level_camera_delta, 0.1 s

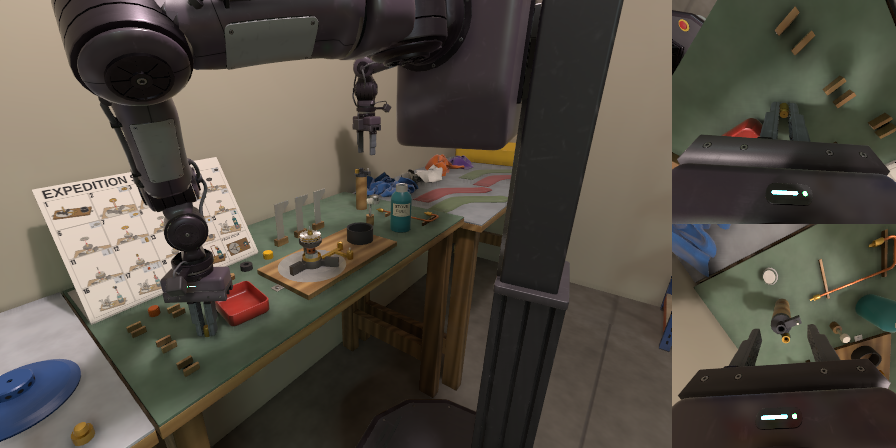R 104 212 1274, 0 100 0, 52 0 -85, 62. L -264 417 544, 0 100 0, -100 0 0, 12. Base. Camera 434, -1 36 93, 100 4 0

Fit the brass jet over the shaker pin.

R500500500500500500500 L500497500500500500488 B500500500
